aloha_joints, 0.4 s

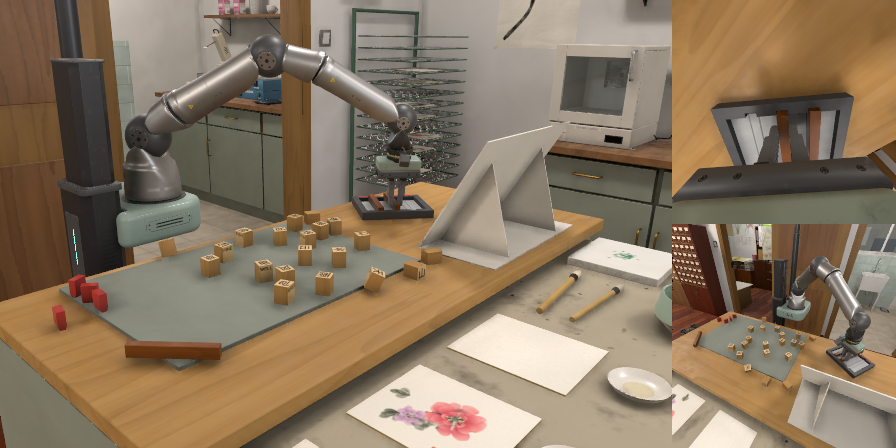R joints 57 52 15 70 -4 60 -97, 485 -465 42, 8 11 -99, -78 63 0, 14. Torso joints 511. Base. Camera -757 -1398 468, 70 65 -30, 68 -73 1
[0.995, 0.914, 0.254, 1.218, -0.077, 1.049, -1.688, 0.13, 0.511, 0.000, 0.000, 0.000]

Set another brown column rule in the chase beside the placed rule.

[0.999, 0.924, 0.257, 1.216, -0.075, 1.039, -1.692, 0.00, 0.511, 0.000, 0.000, 0.000]
